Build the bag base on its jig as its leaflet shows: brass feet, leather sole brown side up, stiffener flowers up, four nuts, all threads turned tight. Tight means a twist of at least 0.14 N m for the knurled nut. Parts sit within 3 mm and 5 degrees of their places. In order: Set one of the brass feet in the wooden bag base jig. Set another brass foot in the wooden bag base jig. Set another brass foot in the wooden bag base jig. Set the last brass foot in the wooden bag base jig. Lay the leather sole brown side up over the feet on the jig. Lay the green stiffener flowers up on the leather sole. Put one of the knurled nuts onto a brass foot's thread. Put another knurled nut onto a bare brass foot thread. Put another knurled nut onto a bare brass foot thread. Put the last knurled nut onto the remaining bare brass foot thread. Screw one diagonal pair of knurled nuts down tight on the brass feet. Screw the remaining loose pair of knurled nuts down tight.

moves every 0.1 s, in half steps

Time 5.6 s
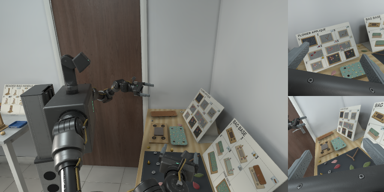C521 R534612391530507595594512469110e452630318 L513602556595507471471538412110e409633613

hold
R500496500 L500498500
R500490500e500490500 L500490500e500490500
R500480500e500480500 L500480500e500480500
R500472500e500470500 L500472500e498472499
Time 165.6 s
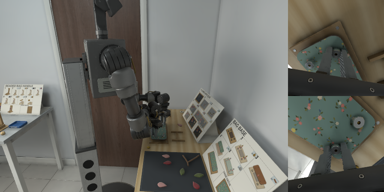C521 R514672507500600500570500429027e493618443 L534671548500600500570500429019e464614550

hold
hold
R500500500500472500500 L500500500500474500500
R500498500500426500500 L499500502502426501500
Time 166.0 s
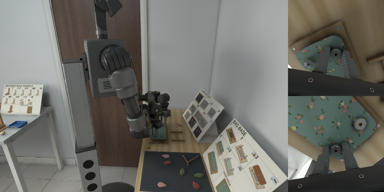C521 R514672508500600500578500438027e492619443 L534672548500600500578500437027e464615550

R500498500500388500500 L499500502502386501500
R500500500500372500500 L498500499501372498500
R500500500500370500500 L501498498501372498500
R498500499500372500500 L500500500500372500500
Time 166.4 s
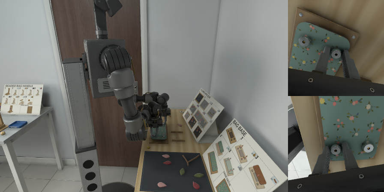C521 R514671508500600500598500520027e488620441 L534671548500600500598500520027e459616550

R500500500500370500500 L500500500500370500500
R500500500500372500500 L500500500500372500500
R500498500502372501500 L500498500501374498500
R498500499502372501500 L500500500500372500500
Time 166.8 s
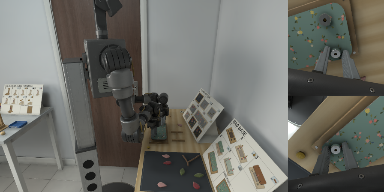C521 R514671507500600500546500589027e483621439 L534671548500600500546500589027e457617550

R500500500500370500500 L498500499500370500500
R500500500500372500500 L500500500500372500500
R502500501500372500500 L500500500500372500500
R500500500500372500500 L500500500500372500500
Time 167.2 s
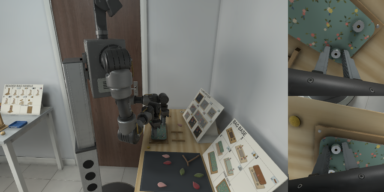C521 R514671508500600500459500591027e479621439 L534671548500600500459500591027e457617550

R500500500500372500500 L500500500500372500500
R500500500500370500500 L500500500502370501500
R500500500500370500500 L500500500500370500500
R500500500500372500500 L500498500500372500500
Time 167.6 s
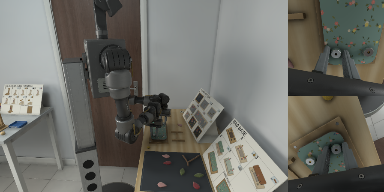C521 R514671507500600500403500524027e475621440 L534671548500600500403500524027e459617551

R500500500500372500500 L500500500500372500500
R500498500499372502500 L500500500502372501500
R500498500499372502500 L500498500500372500500
R500500500500372500500 L500498500500372500500
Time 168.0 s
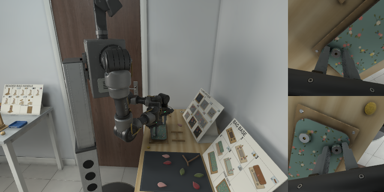C521 R514671508500600500420500440027e473621444 L534671548500600500420500440027e463615551

R498500499500396500473 L500500500500396500473
R498500499500446500500 L500500500502446501500
R500500500500484500500
L500500500
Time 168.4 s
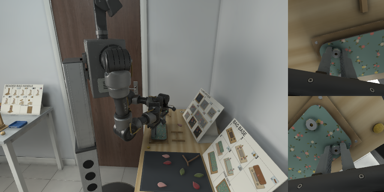C521 R514671507500600500446500416019e472620447 L534671548500600500446500416019e466614550

hold
hold
R500500500500528500500 L500500500500528500500
R500500500500576500500 L500500500500574500500
R500500500500614500500 L500500500498612499500
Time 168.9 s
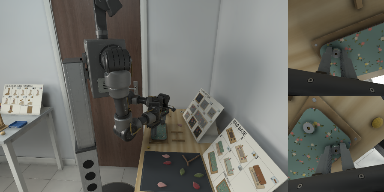C521 R514671507500600500429500430019e472621445 L534671548500600501429500430019e465614550

R500500500500626500500 L500500500498626499500
R500500500500628500500 L500500500500630500500
R502500501500628500500 L500500500500630500500
R502500501500628500500 L500500500500628500500
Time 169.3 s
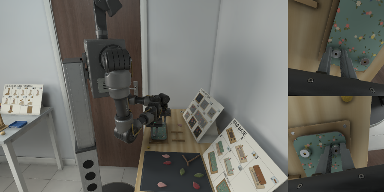C521 R514671507499600500401499510019e474621442 L534671548500600500401500511018e460616551

R502500501500630497500 L500500500500628500500
R502500501500628497500 L500500500500628500500
R502500501501628498500 L500500500499628502500
R502500501500628500500 L500500500500626500500
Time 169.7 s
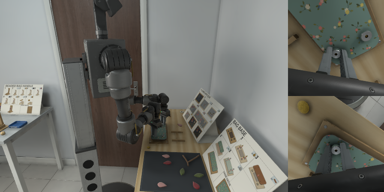C521 R514671507500600500437500578019e477621439 L534671548500600500438500578018e457617551

R503500500500628500500 L500500500500628500500
R503500500500628500500 L500500500500628500500
R500500500500630500500 L500500500502628501500
R500500500498630499500 L500500500502628501500
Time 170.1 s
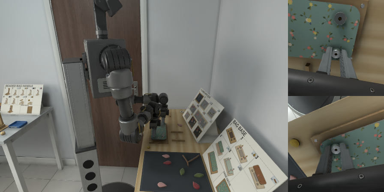C521 R514671507500600500533500594018e481621439 L534671548500600500533500595018e457617550

R500500500498628499500 L499500502500628500500
R500500500500630500500 L499500502500630500500
R500500500500630500500 L499500502500630500500
R500500500500630500500 L500500500502630501500
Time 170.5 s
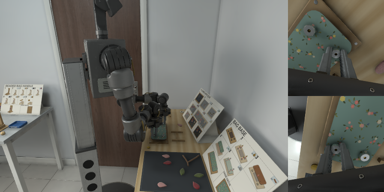C521 R514671507499600500590501544018e486620440 L534671548500600500590500545018e458617549

R500500500498630499500 L500500500500630500500
R502500501498628499500 L500500500500628500500
R502502501498628499500 L500500500500628500500
R502502501501602498500 L500500500500602500500
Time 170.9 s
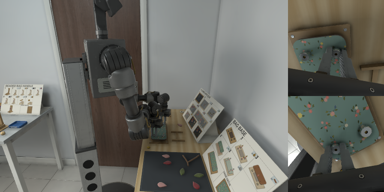C521 R514671507499600500585500448018e492619443 L534671548500600500585500448018e463615550

R502500501501554498500 L500500500500554500500
L500500500500516500500
R502500501500502500500
hold
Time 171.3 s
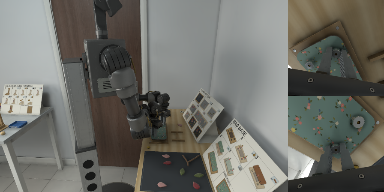C521 R514671507499600500570500428018e493618443 L534672548500600500570500429018e464614550

hold
R502500501501498498510 L500500500500500500510
R502500501501498498509 L500500500500500500509
hold
hold
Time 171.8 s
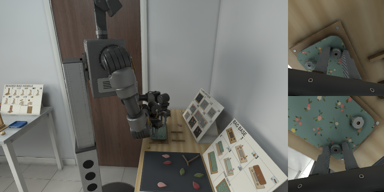C521 R514671507500600500570500429027e493618443 L534672548500600500570500429027e464614550

R500500500500492500500 L500500500500492500500
R500500500500450500500 L500500500500450500500
R498500499500404500500 L499500502500404500500
R498500499500376500500 L499498502500376500500
